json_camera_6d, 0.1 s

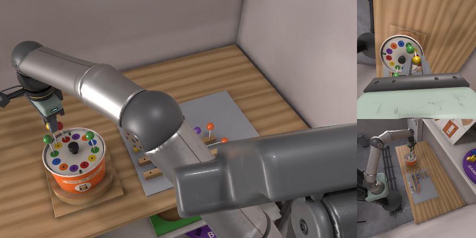R -338 14 938, -9 64 76, -68 -60 43, 22. Camera 944, 3 -67 -74
{"arm": {"position": [-0.338, 0.014, 0.938], "rotation": [-0.732, 0.477, -0.486, -0.676, -0.598, 0.431], "gripper": 0.022}}

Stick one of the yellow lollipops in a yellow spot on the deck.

{"arm": {"position": [-0.337, 0.016, 0.939], "rotation": [-0.732, 0.477, -0.486, -0.676, -0.599, 0.430], "gripper": 0.000}}
